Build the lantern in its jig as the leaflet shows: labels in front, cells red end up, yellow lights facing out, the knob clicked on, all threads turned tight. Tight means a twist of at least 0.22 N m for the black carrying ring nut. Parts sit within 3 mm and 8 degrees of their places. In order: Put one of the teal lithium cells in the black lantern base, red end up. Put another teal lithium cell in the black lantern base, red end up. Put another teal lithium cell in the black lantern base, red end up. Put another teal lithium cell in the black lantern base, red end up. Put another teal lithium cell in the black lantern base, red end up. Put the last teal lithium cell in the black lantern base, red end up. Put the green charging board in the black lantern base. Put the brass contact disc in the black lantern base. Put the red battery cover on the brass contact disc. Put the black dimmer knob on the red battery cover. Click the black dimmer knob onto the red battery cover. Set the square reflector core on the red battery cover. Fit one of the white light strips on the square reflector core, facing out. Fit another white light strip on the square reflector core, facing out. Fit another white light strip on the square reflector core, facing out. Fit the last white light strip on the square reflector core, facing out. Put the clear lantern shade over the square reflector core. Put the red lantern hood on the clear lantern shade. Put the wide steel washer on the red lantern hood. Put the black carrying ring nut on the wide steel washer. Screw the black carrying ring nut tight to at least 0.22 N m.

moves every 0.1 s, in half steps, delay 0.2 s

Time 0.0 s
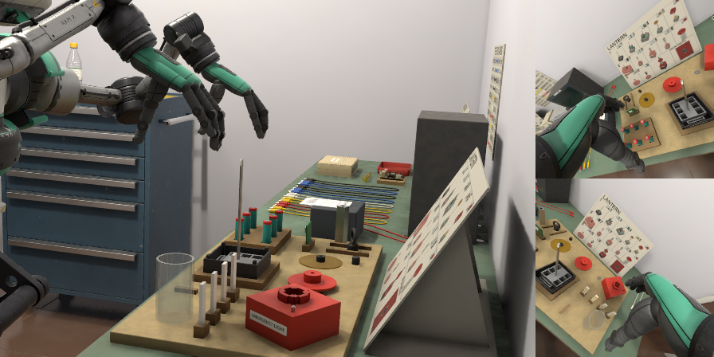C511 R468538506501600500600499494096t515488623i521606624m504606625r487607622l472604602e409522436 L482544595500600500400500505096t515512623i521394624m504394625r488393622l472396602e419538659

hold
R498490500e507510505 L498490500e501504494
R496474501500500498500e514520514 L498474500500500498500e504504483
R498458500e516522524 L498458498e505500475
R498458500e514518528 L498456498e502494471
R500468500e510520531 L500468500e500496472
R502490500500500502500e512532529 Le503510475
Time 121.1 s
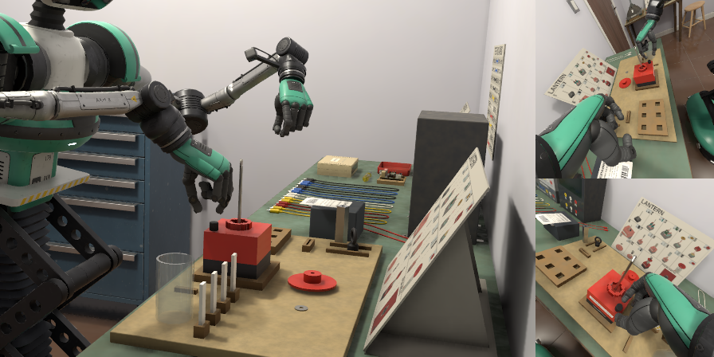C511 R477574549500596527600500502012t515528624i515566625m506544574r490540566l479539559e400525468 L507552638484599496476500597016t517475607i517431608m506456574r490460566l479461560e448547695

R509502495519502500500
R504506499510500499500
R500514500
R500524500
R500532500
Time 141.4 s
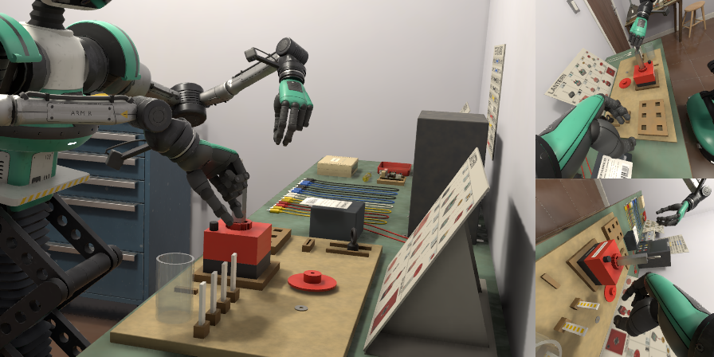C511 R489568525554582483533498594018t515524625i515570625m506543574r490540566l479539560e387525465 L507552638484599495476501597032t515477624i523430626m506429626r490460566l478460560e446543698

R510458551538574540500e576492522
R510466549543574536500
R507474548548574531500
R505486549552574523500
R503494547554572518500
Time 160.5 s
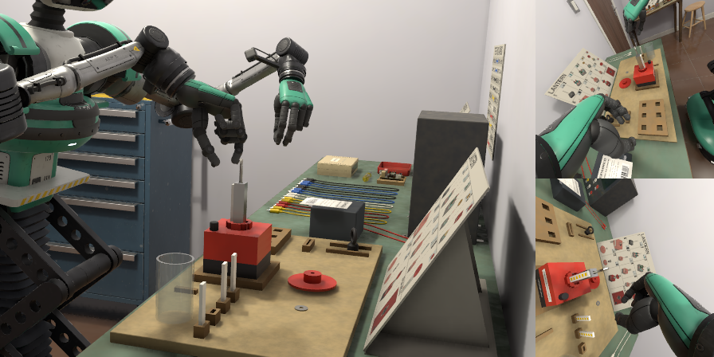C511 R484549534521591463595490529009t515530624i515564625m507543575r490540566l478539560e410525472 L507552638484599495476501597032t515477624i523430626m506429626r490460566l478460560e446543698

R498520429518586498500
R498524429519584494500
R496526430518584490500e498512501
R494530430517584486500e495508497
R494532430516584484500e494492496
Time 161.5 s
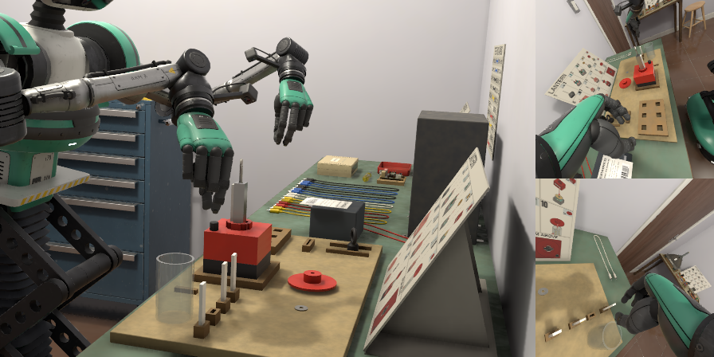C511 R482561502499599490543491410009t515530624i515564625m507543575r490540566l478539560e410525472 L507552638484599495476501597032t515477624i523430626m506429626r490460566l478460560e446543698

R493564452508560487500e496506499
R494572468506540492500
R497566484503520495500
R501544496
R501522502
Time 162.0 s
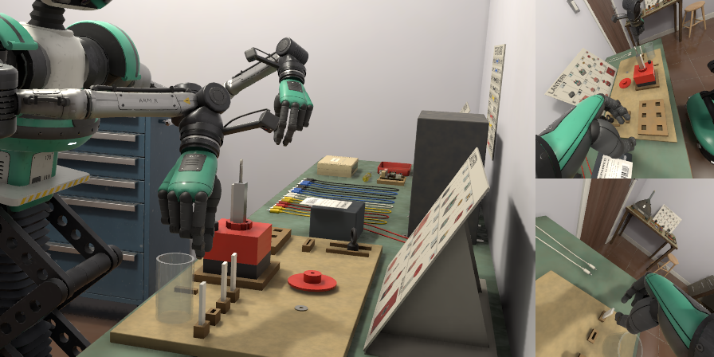C511 R481574488510599497481499402009t515530624i515564625m507543575r490540566l478539560e409524471 L507552638484599495476501597032t515477624i523430626m506429626r490460566l478460560e446543698

hold
hold
hold
hold
hold
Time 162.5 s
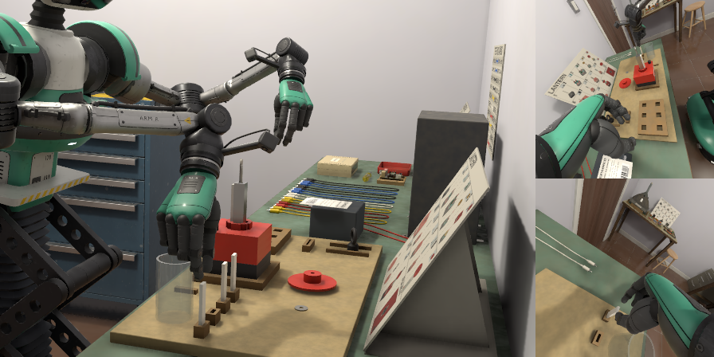C511 R481581487511599497476500403009t515530624i515564625m507543575r490540566l478539560e409526471 L507552638484599495476501597032t515477624i523430626m506429626r490460566l478460560e446543698

hold
R500512500
R498524501
R498530501
R499526498
R499516498
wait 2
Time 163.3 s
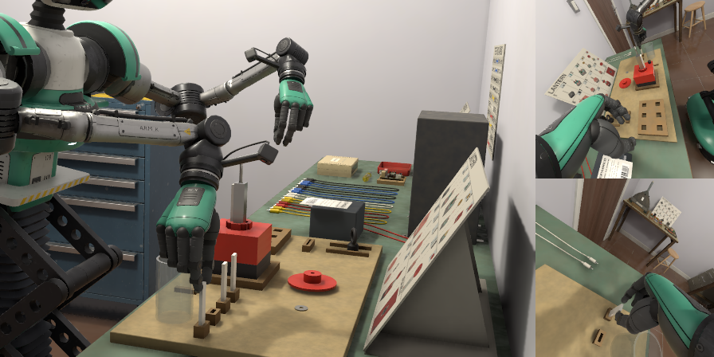C511 R481587487511599497476500403009t515530624i515564625m507543575r490540566l478539560e409528472 L507552638484599495476501597032t515477624i523430626m506429626r490460566l478460560e446543698

Rt500503500i500499500
Rt500505500i500496500
hold
Rt500505500i500496500
Rt500505500i500496500
Rt500502499i500498499m499500499
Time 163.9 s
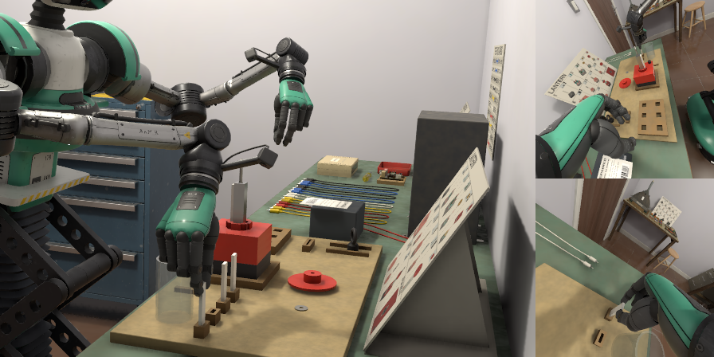C511 R481587487511599497476500403004t515534624i515561625m507543575r490540566l478539560e409528472 L507552638484599495476501597032t515477624i523430626m506429626r490460566l478460560e446543698

Rt501506498i501493498m500500498r500500498l501501498
Rt502510496i502489496m500500497r500500497
R500496500m500500497r500500497l501501497
R500480500t501511497i502489497m500500497r500500497
R500462500m500500497r500500497l500500498
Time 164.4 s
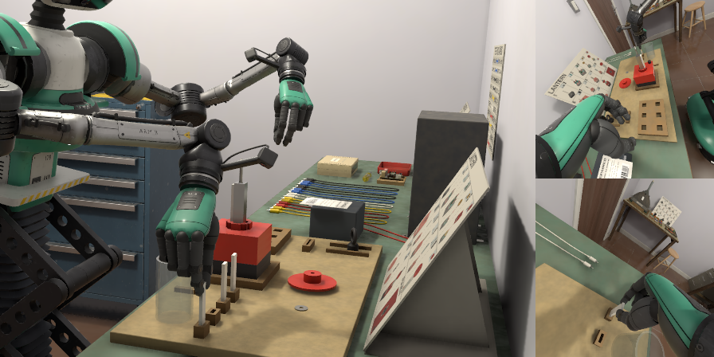C511 R481587487511599497476500403001t515535624i516559625m507544572r490540564l479540558e409528472 L507552638484599495476501597032t515477624i523430626m506429626r490460566l478460560e446543698

R501450502500496500500m500500497r500500497l500500498
R500446506500490500500m500500497r500500497l500500498e496476495
R506446517500476500500
R508450531500458500500t501511496m500500497r500501497l500501498
R513458546500438500500
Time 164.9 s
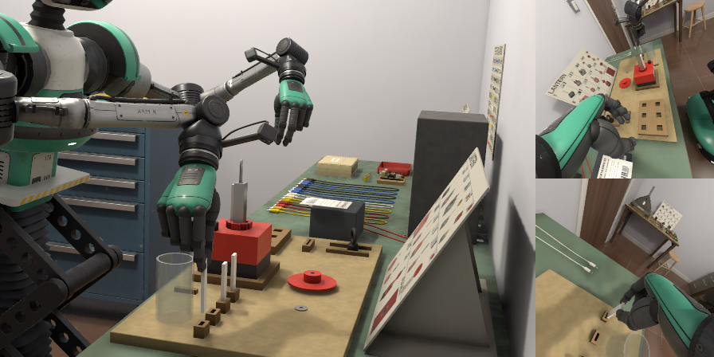C511 R481577488511599498481500402001t515535624i516559625m507544568r490540560l479540554e408525471 L507552638484599495476501597032t515477624i523430626m506429626r490460566l478460560e446543698

R516464556502424499500m500500497l500501498
R519468559502416499500
R520468561501414497500m500501498r500501499l500501498e472482490
R520470561501414497500
R520472563501414497500
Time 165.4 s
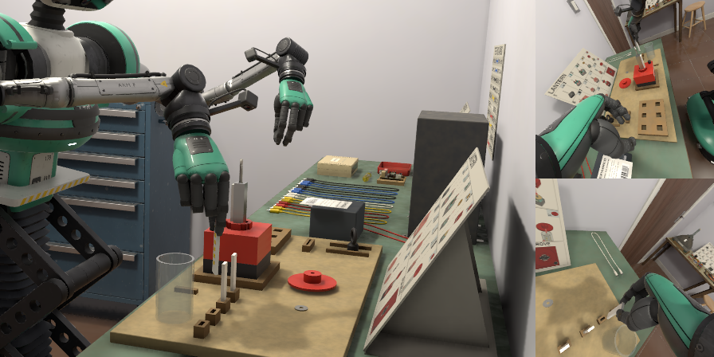C511 R484568499511599504532500405001t515535624i516559626m507544564r490541557l478541552e404521469 L507552638484599495476501597032t515477624i523430626m506429626r490460566l478460560e447543698

R520476561502414499500t502511497m500500499r500502499
R520478563502414499500
R520480563504414499500
R520484563504412499500e500494500
R520486563504412499500e511494503
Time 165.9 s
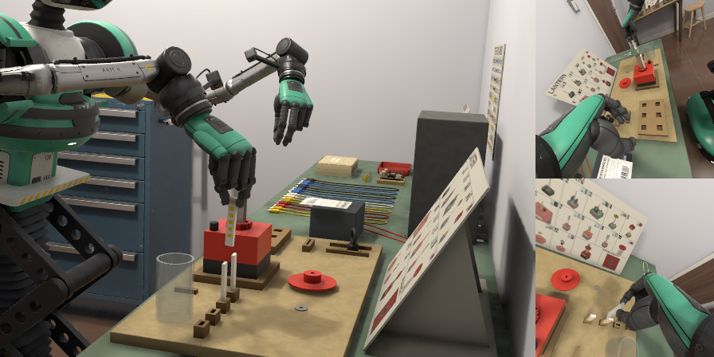C511 R490561516505599510591500458002t515535624i516559626m507545563r490543556l478542550e399519467 L507552638484599495476501597032t515477624i523430626m506429626r490460566l478460560e446543698

R520488563504414499500e528498510
R521492565504414501500e542506514
R523494564504414501500e555508522
R523496564504414501500e566512529
R523496564504414501500e576512539
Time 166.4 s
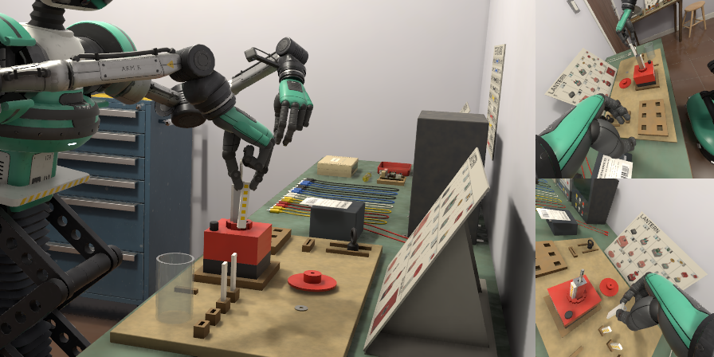C511 R494558532496599511595500532002t515535624i516559626m507545562r490543556l478542550e403518469 L507552638484599495476501597032t515477624i523430626m506429626r490460566l478460560e446543698

R521500565503414501500
R519500565503414501500
R510502562502422499500
R499506555502434499500
R483512537502458499500
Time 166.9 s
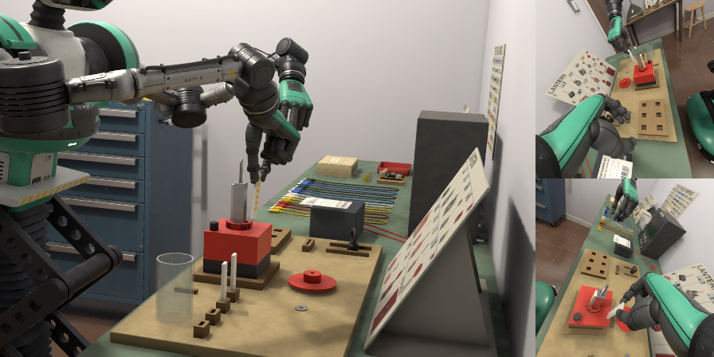C511 R499558548487599506549501587002t515535624i516559626m507545562r490543556l478542550e423522479 L507552638484599495476501597032t515477624i523430626m506429626r490460566l478460560e446543698

R473516521500478500500
R477512507500494500500
hold
hold
hold
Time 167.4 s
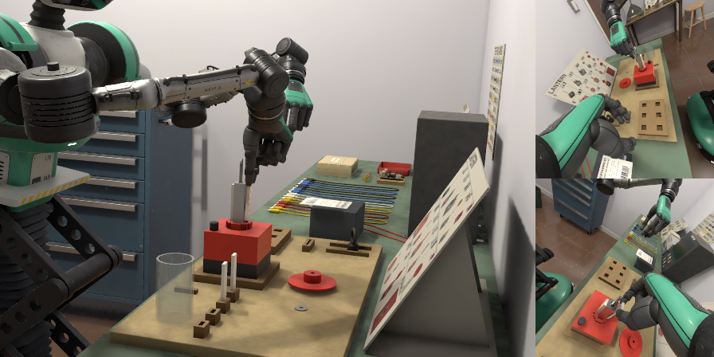C511 R495561555486599503524500597002t515535624i516559626m507545562r490543556l478542550e430525486 L507552638484599495476501597032t515477624i523430626m506429626r490460566l478460560e447543698

hold
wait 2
R499502498506500500500
R499504496510500499500
R498506494510500499500
R499504498e494498496
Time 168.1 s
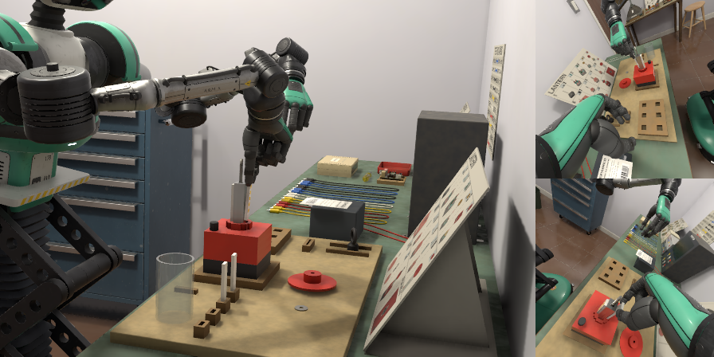C511 R495561555486599504524499597002t515535624i516559626m507545562r490543556l478542550e429525485 L507552638484599495476501597032t515477624i523430626m506429626r490460566l478460560e446543698

R500506500
R500506500
R498508501
hold
hold
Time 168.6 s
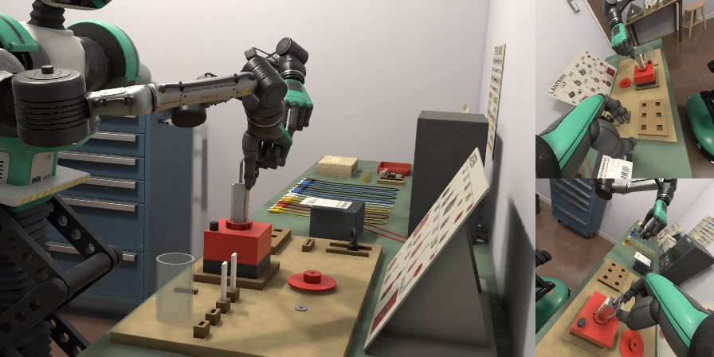C511 R495563554486599509524495597002t515535624i516559626m507545562r490543556l478542550e428526484 L507552638484599495476501597032t515477624i523430626m506429626r490460566l478460560e446543698

hold
R498504501499500498500
R496510501499500496500
R494512500498500494500
R494508500498500492500
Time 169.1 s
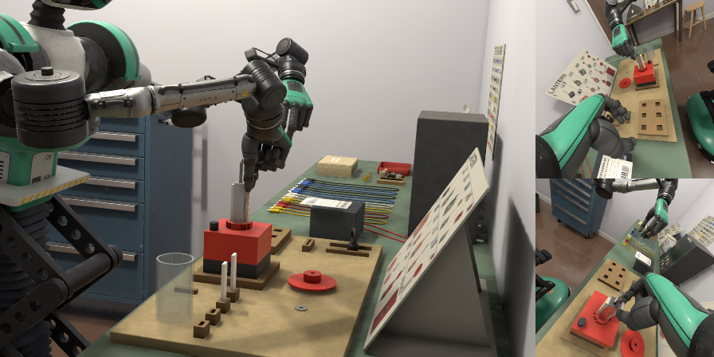C511 R495564555487599509524495597002t515535624i516559626m507545562r490543556l478542550e428527484 L507552638484599495476501597032t515477624i523430626m506429626r490460566l478460560e446543698

R496504501
R498502501
hold
hold
Rt501505498i500494498
R498500501t499500500i500499500
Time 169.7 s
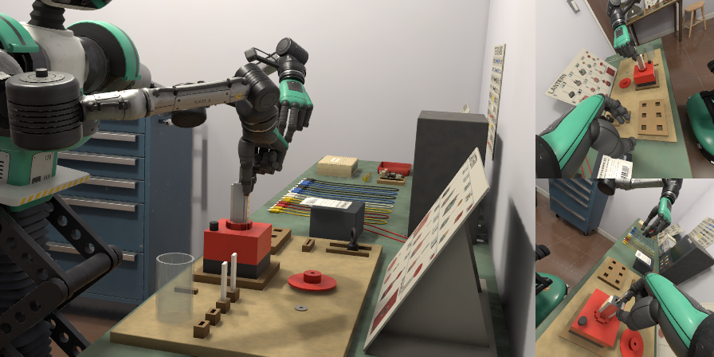C511 R494565555491599507524495597002t515535624i516559626m507545562r490543556l478542550e426527483 L507552638484599495476501597032t515477624i523430626m506429626r490460566l478460560e446543698

Rt500499500i500501500
R500498500t500499500i500502500
Rt501498500i500502500
R500496500t501497500i500503500
R500490500t500497500i500503500
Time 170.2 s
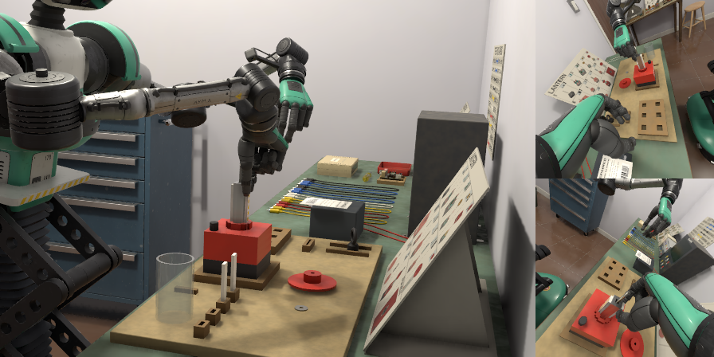C511 R494565555491599507524495597005t515533624i516561626m507545562r490543556l478542550e426527483 L507552638484599495476501597032t515477624i523430626m506429626r490460566l478460560e446543698

R500482500m500500502r500499502l500499501
R500472500m500497504r500496504l501498505
R501466497499500498500t500499500m500499507r500499505l500499504
R506468481496500489500i499500500m500500504r500499503l501499506
R515478463493500477500m500500503r499501504
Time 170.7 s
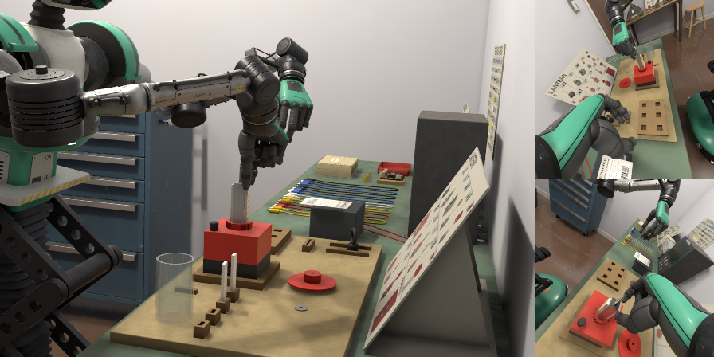C511 R494561555491599507524495597009t515530624i516565626m507543565r490541559l478540553e426526483 L507552638484599495476501597032t515477624i523430626m506429626r490460566l478460560e446543698

R522500451490502468500m499501504l501499504
R524522446489502466500r500500503l500500502
R516538444488500464500m500501503r500500502l500500501
R507540445488500464500m500500502e447508467
R494540449488500464500m500500502r500499501e435504462
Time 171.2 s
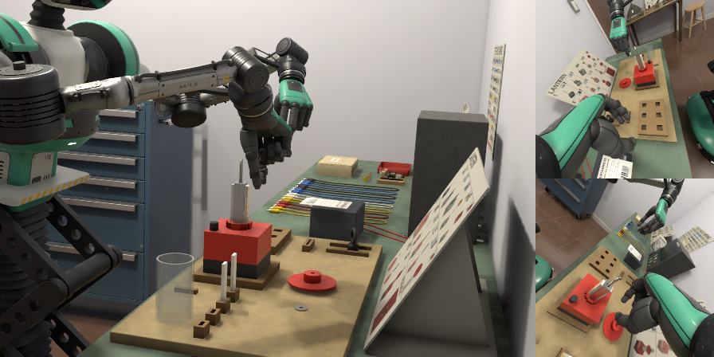C511 R500560544513599500524497597010t515530624i515565626m506544572r490541564l479540559e421525479 L507552638484599495476501597032t515477624i523430626m506429626r490460566l478460560e446543698

R482540451488502464500r500499501
R468540452488502464500m500500501
R457540453488500464500r500500501
R450544455489500466500
R449546460490500468500
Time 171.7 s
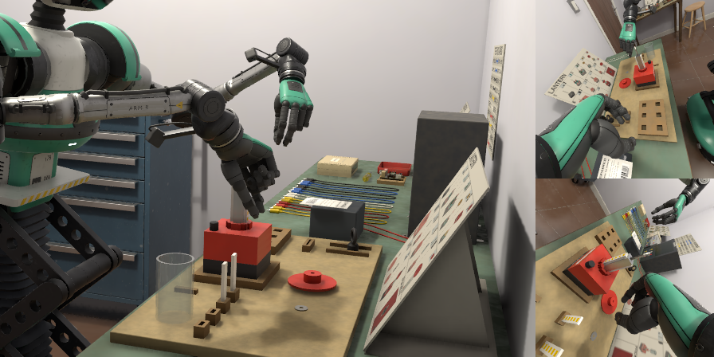C511 R497570531543590490524500597010t515530624i515565626m506544574r490540565l478540559e405527470 L507552638484599495476501597032t515477624i523430626m506429626r490460566l478460560e447543698

R464548472493500477500
R481544485496500487500
R494530496
hold
hold
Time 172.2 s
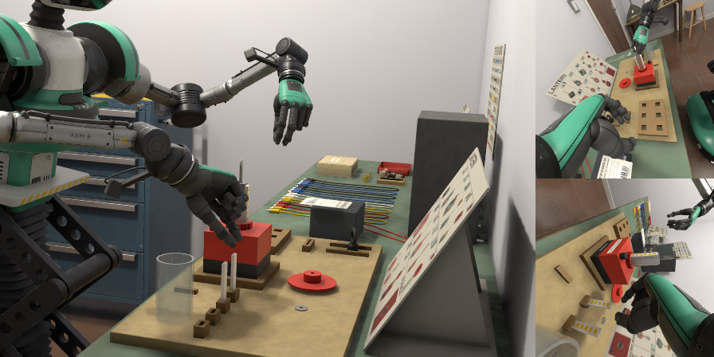C511 R489581523561578484524501597010t515530624i515565626m506544574r490540566l479540559e386527465 L507552638484599495476501597032t515477624i523430626m506429626r490460566l478460560e446543698

hold
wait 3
R500512500
R498526501
R498532501
R498526501
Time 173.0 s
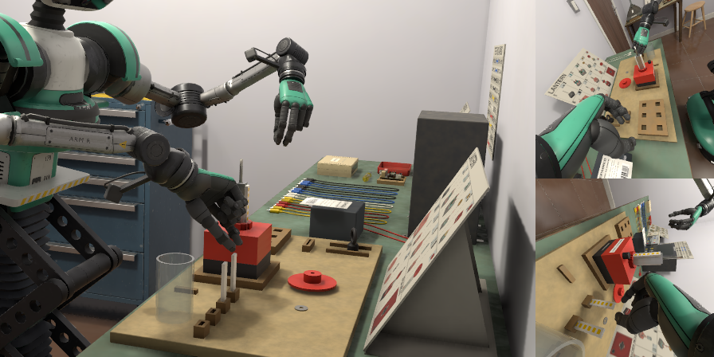C511 R489582523561578484524501597010t515530624i515565626m506544574r490540566l479540559e386527465 L507552638484599495476501597032t515477624i523430626m506429626r490460566l478460560e447543698

R500514500
hold
hold
hold
Rt500505500i501494500
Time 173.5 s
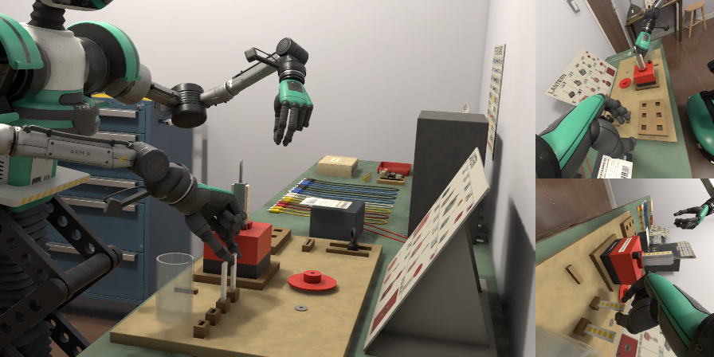C511 R489588524561578484524501597010t515530624i515565626m506544574r490540566l479540559e386529465 L507552638484599495476501597032t515477624i523430626m506429626r490460566l478460560e446543698

hold
Rt500505500i501493500
Rt500505500i501493500
Rt500503499i500495498
Rt501508497i501491496m500500498r500500498l500500498
Rt501512496i502489495m500500497r500500497
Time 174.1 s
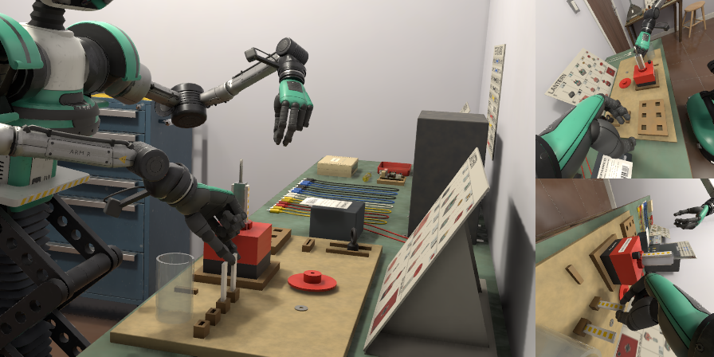C511 R489587524561578484524501597003t515533625i516559627m506544574r490540566l479540559e386529465 L507552638484599495476501597032t515477624i523430626m506429626r490460566l478460560e446543698

Rm500500497r500500497l501500497
R500488500t501512496m500500497r500500497
R500470500m500500497r500500497l501501498
R500450500m500500497r500500497l500501498
R498442501
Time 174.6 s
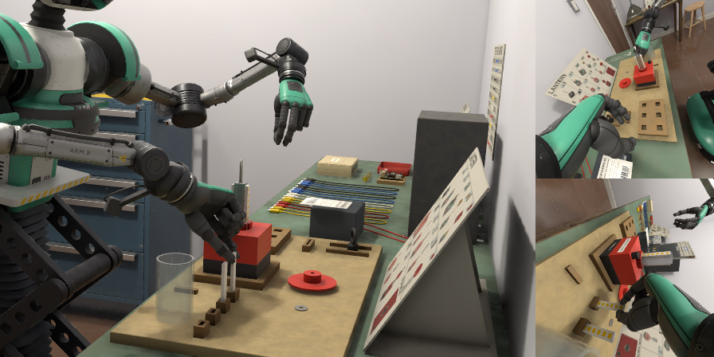C511 R489586524561578484524501597002t515534624i516558625m506544570r490540562l479540556e386529465 L507552638484599495476501597032t515477624i523430626m506429626r490460566l478460560e446543698

R498440501m500500497r500501497l500500498
R503440501500502500500
R511442507500508500500m500500497r500501497l500501498
R523444518500520500500
R543452536498536501500t502511497m500500497r500501498l500501498
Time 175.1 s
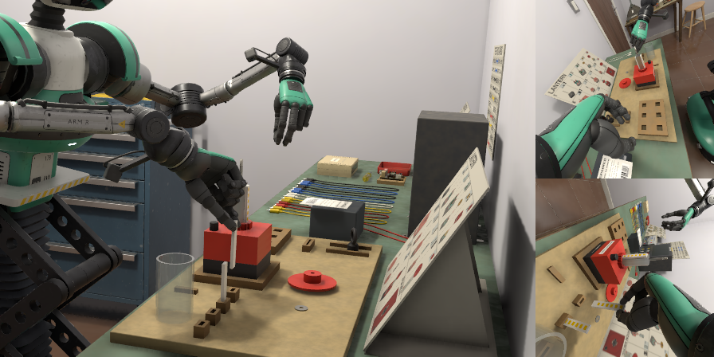C511 R489574524561578484524501597002t515534624i516558625m506544566r490541558l479541553e385526465 L507552638484599495476501597032t515477624i523430626m506429626r490460566l478460560e447543698

R568460556497554499500
R584468570497570497500
R587468579498582494500
R567470590498590494500
R533474596496592495500e661508639
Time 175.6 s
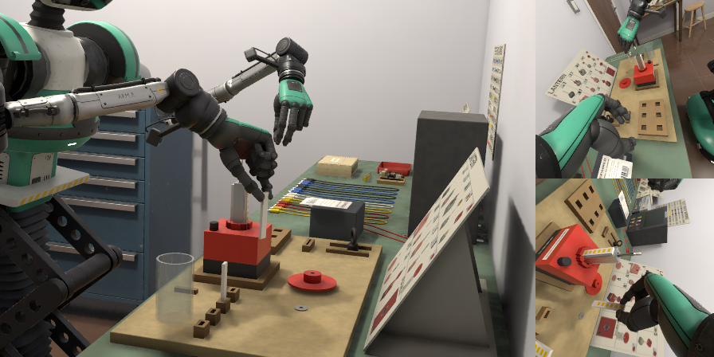C511 R503562534549578460562502579002t515534624i516558625m507544563r490542556l478542551e405529470 L507552638484599495476501597032t515477624i523430626m506429626r490460566l478460560e446543698

R494484599495592497500e635500652
R460490597495590497500e607496655
R443500590496580499500e584448635
R444504568496562499500e558386601
R453504543494552500500e534360579
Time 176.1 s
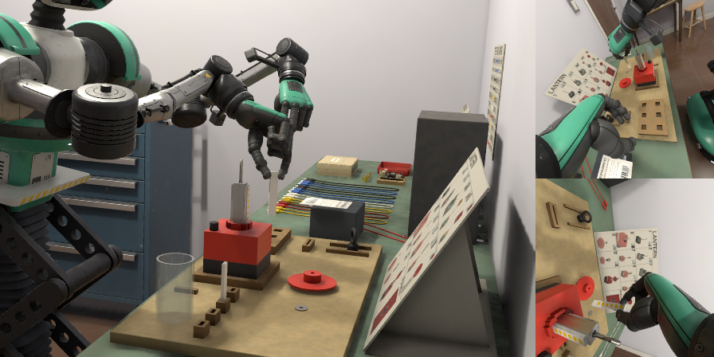C511 R503558557508577436599500513002t515534624i516558625m507544563r490542556l478542551e441532503 L507552638484599495476501597032t515477624i523430626m506429626r490460566l478460560e446543698

R458508520496542501500e514386563
R467512496498528501500e500430527
R479516480501514502500e495466497
R490512482e496484493
Re498496494
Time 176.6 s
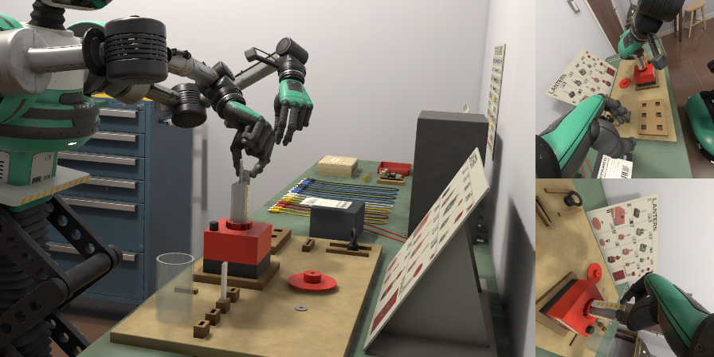C511 R492560564486575435597499478002t515534624i516558625m507544563r490542556l478542551e449507521 L507552638484599495476501597032t515477624i523430626m506429626r490460566l478460560e446543698

R500498500500500500500
hold
hold
hold
hold
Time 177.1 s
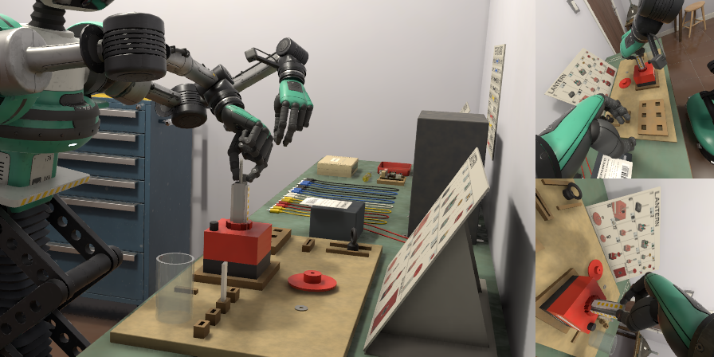C511 R492561562485575436597500476002t515534624i516558625m507544563r490542556l478542551e449506520 L507552638484599495476501597032t515477624i523430626m506429626r490460566l478460560e447543698

R501502497499500498500e499492503
R503504495497500497500e497484505
R501504496e497482505
R499504496e499488503
R497508499e499488504
R500506500e499490504
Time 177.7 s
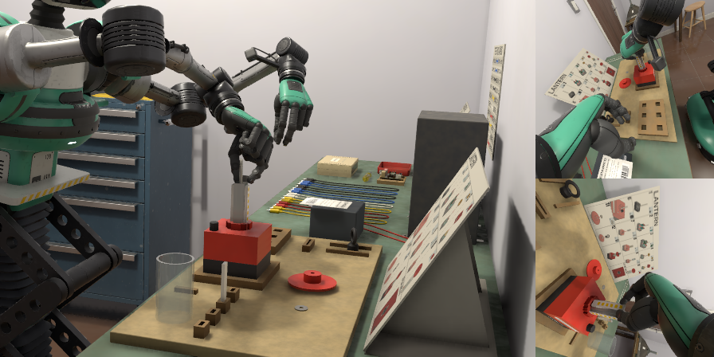C511 R492562561486574435597498476002t515534624i516558625m507544563r490542556l478542551e448503521 L507552638484599495476501597032t515477624i523430626m506429626r490460566l478460560e446543698

R500504500e499492503
R500502500e499494504
Re501500502
hold
hold
